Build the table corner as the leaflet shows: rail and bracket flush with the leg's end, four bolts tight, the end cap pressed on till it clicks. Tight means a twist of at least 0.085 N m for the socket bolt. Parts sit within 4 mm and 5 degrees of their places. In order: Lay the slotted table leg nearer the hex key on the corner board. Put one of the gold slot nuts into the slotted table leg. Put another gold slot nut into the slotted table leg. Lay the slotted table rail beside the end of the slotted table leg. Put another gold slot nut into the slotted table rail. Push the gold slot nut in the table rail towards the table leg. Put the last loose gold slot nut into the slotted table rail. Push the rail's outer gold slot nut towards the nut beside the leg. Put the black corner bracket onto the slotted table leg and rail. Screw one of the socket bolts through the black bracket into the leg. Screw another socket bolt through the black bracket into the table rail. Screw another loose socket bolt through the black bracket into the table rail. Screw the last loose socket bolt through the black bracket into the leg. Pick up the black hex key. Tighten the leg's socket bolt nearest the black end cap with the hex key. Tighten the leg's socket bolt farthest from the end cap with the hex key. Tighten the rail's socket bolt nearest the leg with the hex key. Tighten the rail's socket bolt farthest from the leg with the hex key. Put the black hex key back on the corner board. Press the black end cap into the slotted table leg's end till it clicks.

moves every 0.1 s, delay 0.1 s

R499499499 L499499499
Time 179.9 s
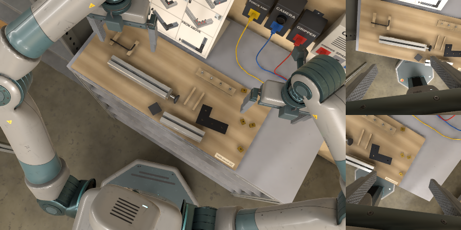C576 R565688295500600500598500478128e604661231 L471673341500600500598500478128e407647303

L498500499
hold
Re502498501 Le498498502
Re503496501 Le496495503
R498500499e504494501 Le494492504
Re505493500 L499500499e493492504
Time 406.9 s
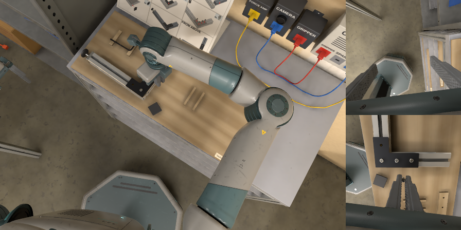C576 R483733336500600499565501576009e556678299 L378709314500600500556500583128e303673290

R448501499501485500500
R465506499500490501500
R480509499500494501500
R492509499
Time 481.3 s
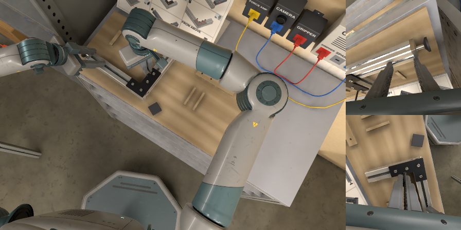C576 R480721342499600500426500432004e554663299 L434740361545583533441500581050e324691309

R503499504500430501500
R503499504500430501500
R503500504500430500500
R504500504501430500500e497503502
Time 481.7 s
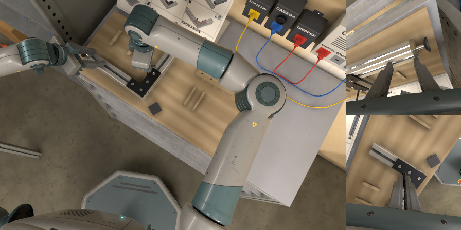C576 R481721343498600499500499400004e553666300 L434740361545583533441500581050e324691309

R503500504500430500500
R504499505500430500500
R503499505500430500500
R504499505500430500500
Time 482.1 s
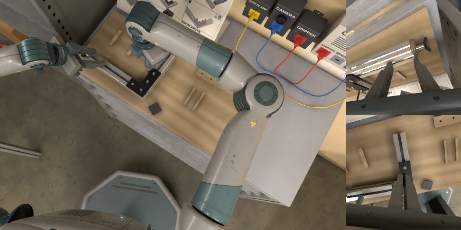C576 R482721345499600498574499432004e552667300 L434740361545583533441500581050e324691309

R503499504500430500500
R503499504500431500500
R503500503500437500500
R504500503500445500500
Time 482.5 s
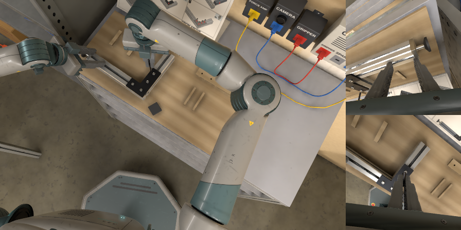C576 R483721347501600498600500506004e551669301 L434740361545583533441500581050e324691309

R503501502500460500500
R502502501500475500500
R501502500500488500500
hold
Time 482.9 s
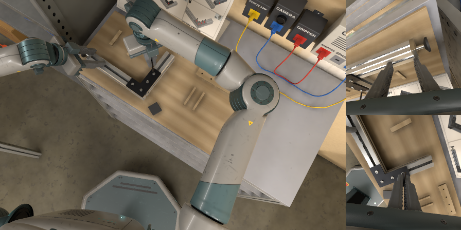C576 R483722348501600498591500542004e551670301 L434740361545583533441500581050e324691309

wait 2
R501500498
R502500496
R502501496
R501503497
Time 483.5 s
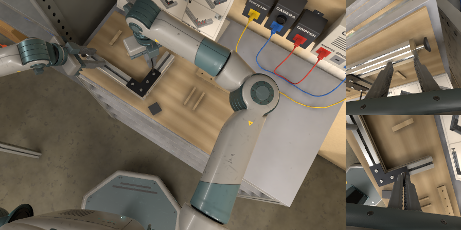C576 R483722347501600498590500543004e552670301 L434740361545583533441500581050e324691309

R501504499
R501504499500501500500
R501502500501508500500
R502502500501519500500
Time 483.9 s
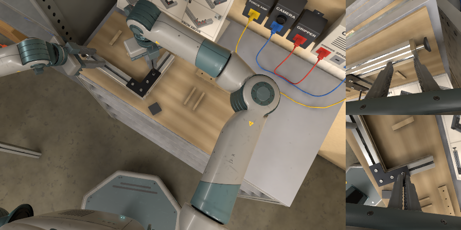C576 R483723347501600498590500543004e552670301 L434740361545583533441500581050e324691309

R503502500500537500500
R503501500500554500500
R504499499500565500500
R504499498501570499500e503494498
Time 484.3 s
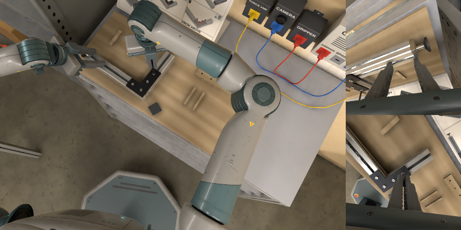C576 R484724347501600498600499499004e553671300 L434740361545583533441500581050e324691309

R504499497501571499500
R503499497500571499500
R503499497500571500500
R502499497500570500500
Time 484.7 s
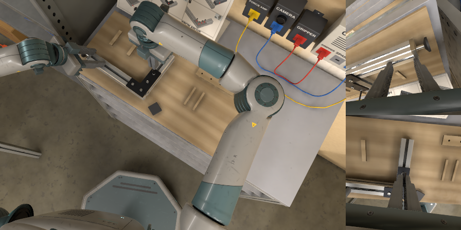C576 R485724347500600499566499425004e554669299 L434740361545583533441500581050e324691309

R502499496501571499500
R501499496500571499500
R501499496500571499500
R500499496500571500500
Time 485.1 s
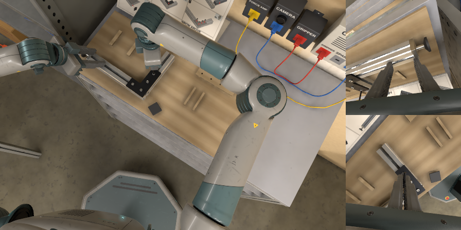C576 R485724346500600499499499400004e555668299 L434740361545583533441500581050e324691309

R499499496501571499500
R499499496501571499500e499494500
R498499497501570499500e498492500
R498499498500567500500
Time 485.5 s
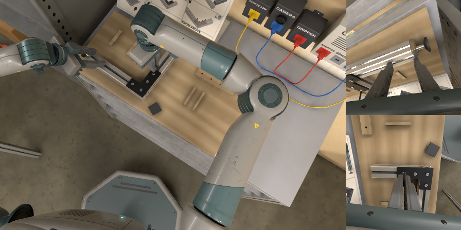C576 R485724345500600500418500442004e555666298 L434740361545583533441500581050e324691309

R499499498500548500500
hold
R500499499
hold
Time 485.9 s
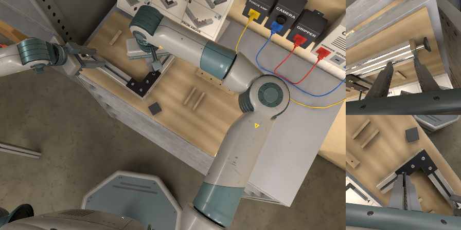C576 R484724344500600500400500490004e555665298 L434740361545583533441500581050e324691309

hold
hold
hold
R500499499500523500500e496484500
R499499499500547499500
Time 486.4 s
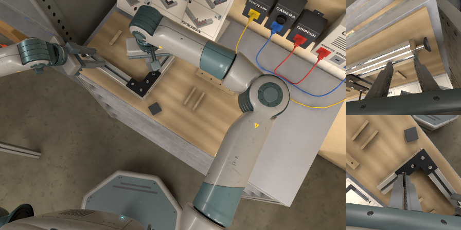C576 R484724344500600500400500495004e555664298 L434740361545583533441500581050e324691309

R498499500500565499500
R498499500500569499500
R498499501501569499500e494490501
R499499501501570499500
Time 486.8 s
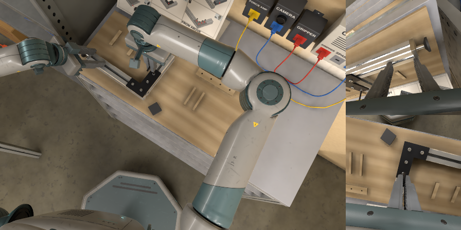C576 R483724345501600499425501567004e554658298 L434740361545583533441500581050e324691309

R499499502501570499500
R500499502500568499500
R500499502500549499500
R500499500500527500500
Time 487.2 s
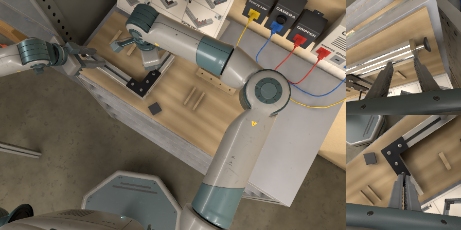C576 R483724346501600499492501600004e552655298 L434740361545583533441500581050e324691309

R501499500500510500500
hold
hold
R501499499500497500500
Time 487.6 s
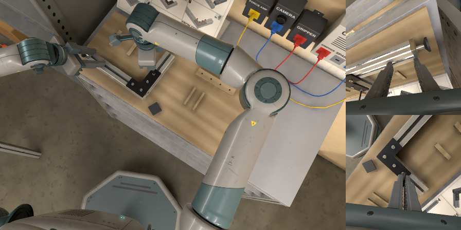C576 R483724346501600499500501600004e552655298 L434740361545583533441500581050e324691309

R501499499500493500500
R501499498500489500500
R501498498500488500500
R501495498
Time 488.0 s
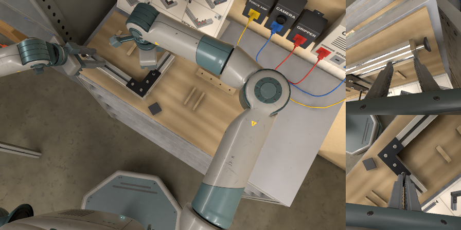C576 R483724346501600499490501600004e553656298 L434740361545583533441500581050e324691309

R501493499
R500493499
R500496499
hold
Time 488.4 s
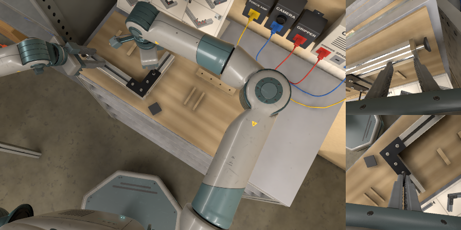C576 R483722346501600499487501599004e552655298 L434740361545583533441500581050e324691309

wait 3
R501493499500499500500
R501487499500497500500
R502484499499488500500
R503487498498477499500
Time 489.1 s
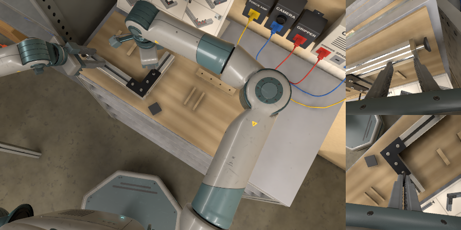C576 R483719346501600499485501599004e552653298 L434740361545583533441500581050e324691309

R505492496496461498500
R507495495495448497500
R508498494494438496500
R509498494494433494500e491501504
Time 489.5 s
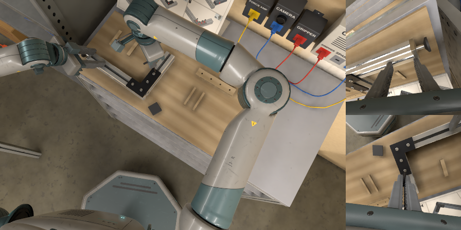C576 R484717344504600495442506581004e551654299 L434740361545583533441500581050e324691309

R509499494495430493500e492498503
R509499494496430492500
R510499494498430492500
R509499493500430492500 L500503499
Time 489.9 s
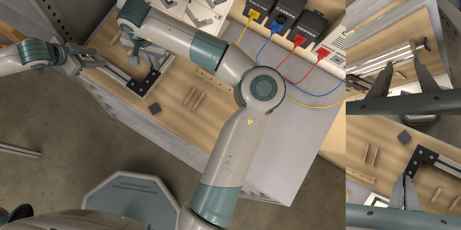C576 R487717343516599498402516513004e549653299 L434740361545583533441500581050e324691309

R510498493502430492500 L498498497
R509498494503430492500 L496492494
R509498494505430493500 L499485490500503500500
R508498493506430494500e541505478 L507478488501506499500
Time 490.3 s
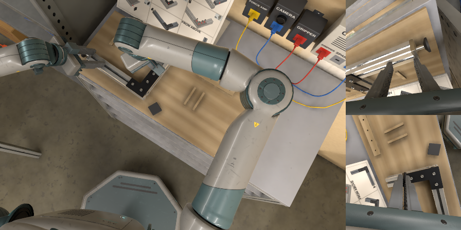C576 R490717341520597516426526437004e556653296 L433739361545583533441500581050e323690308

R509499493507431496500e547510473 L522477484502513498500
R509499493507433498500e551514468 L537477482502518497500
R509499494507436499500e552520465 L546478481502522496500
R508499495507439501500e550524463 L550477481502524495500
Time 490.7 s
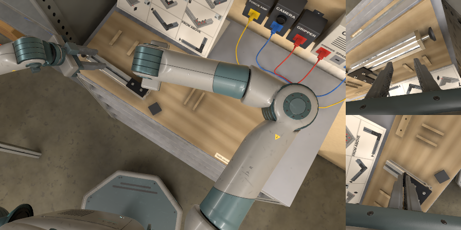C576 R493716339503594535495535406004e573657285 L441732355552581527454500589050e327687311

R508499495507442502500e545525463 L549478481501524495472
R507499495506445503500e539523465 L546478481501523495500
R506499494505448503500 L544479481501522495500
R506499495505450504500 L544479482501521495500
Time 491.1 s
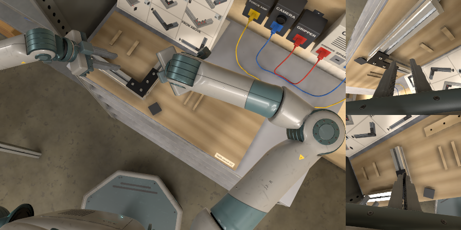C576 R495716338477591535554542427004e587664273 L457724349562578512480500598022e336687317

R505498496504451505500e515529486 L546479481500522495500
R505499496504455505500e506532495 L548478481500523495500
R504499497503464504500e501527501 L550478480500524494500e548502519
R503500497502475502500 L546479481500523495500
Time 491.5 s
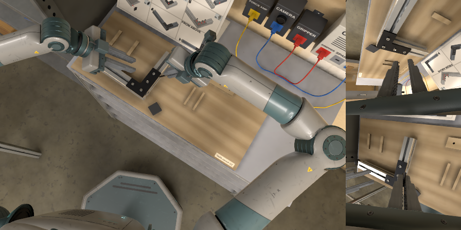C576 R497716336456588520581548467004e591674269 L473717343567574495507500600022e350687324

R501498498501486501500 L535482485500518496500
R499499497 L522489489500511497500
L510494494500505498500
hold
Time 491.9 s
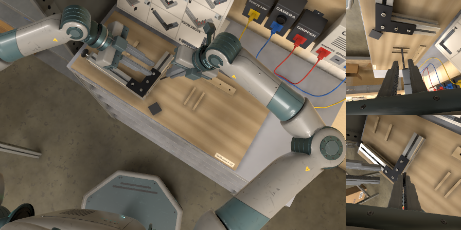C576 R498716336452587513585550482004e590676270 L485712338568571482526500596022e361687327

hold
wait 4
R498499499
hold
hold
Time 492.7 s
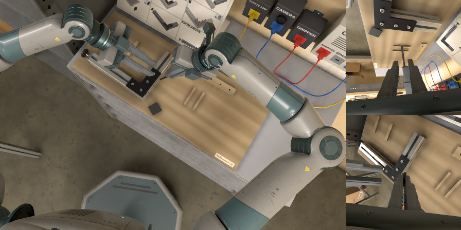C576 R498716336452587513585550482004e590676270 L485712338568571481527500596022e361687327

hold
L505504497
L511511496
L519519493500500499500
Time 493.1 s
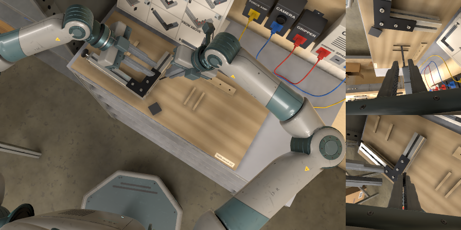C576 R498716336452587513585550482004e590676270 L486713337568571481527500596022e362688327

L523523493
L522523493
L519519493500500499500
L511512495
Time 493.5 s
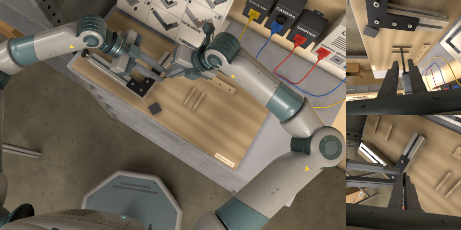C576 R498716336452587513585550482004e590676270 L494721335568570481527500596022e367692328

L505505497
hold
L499499499500499500478
hold
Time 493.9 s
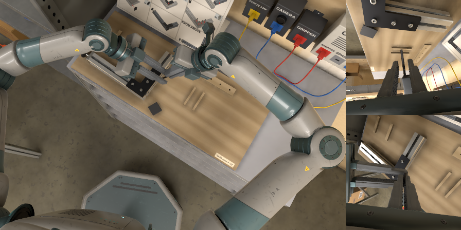C576 R498716336452587513585550482004e590676270 L496723335569570481527500596005e368694328

L499499499
hold
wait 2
R499499499500500500518
hold
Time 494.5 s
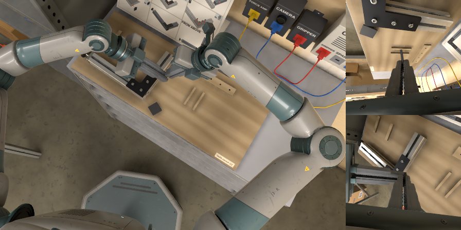C576 R498716336452587513585550482007e590676270 L496723335569570481526500596004e368693328

hold
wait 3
R500497499
R502494498
R505487498
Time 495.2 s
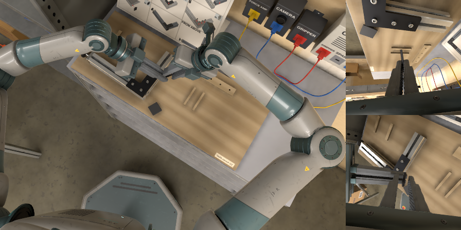C576 R498715336452587513585550482022e590675270 L496723335569570481526500596004e368693328

R509481496
R511478496
R509481496
R506487497 L497500501501501501500
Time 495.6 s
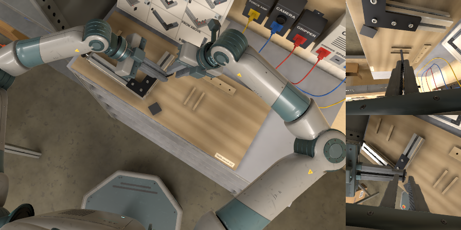C576 R502709335452587513585550482022e592673268 L496723335569570481526500596004e368693328

R502493498 L493501505501502504500
L485504513503503509500
L475508523504504515500
L465511531507506521500
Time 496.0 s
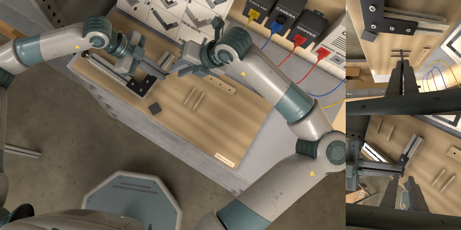C576 R502708335452587513585550482022e592672267 L492724339562576481529500596004e370690328

L458513538508507525500
L454514541510508528500
L453515543511508529500
L452515543512509529500
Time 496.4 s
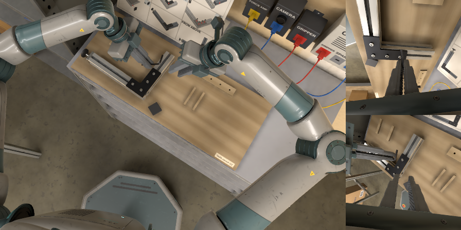C576 R502708335452587513585550482022e592672267 L477730353535593485538500593004e376679330

L452515543513509529500
L452515543514509528500
L452515544515508528500
L455514541515508526500
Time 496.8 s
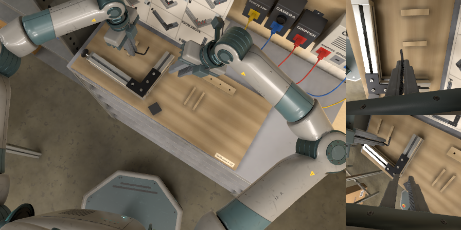C576 R502708335452587513585550482022e592672267 L462735368503600498547500588004e384672330

L459514537514507523500
L468515529511506518500
L478520519508504512500
L488523510
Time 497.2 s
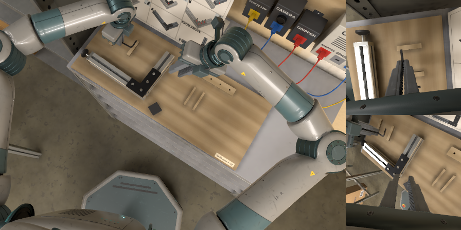C576 R502708335452587513585550482022e592672267 L450741379480597512553500584004e388670330

L495525503502501503500
L498521500
L499515499
L499508499
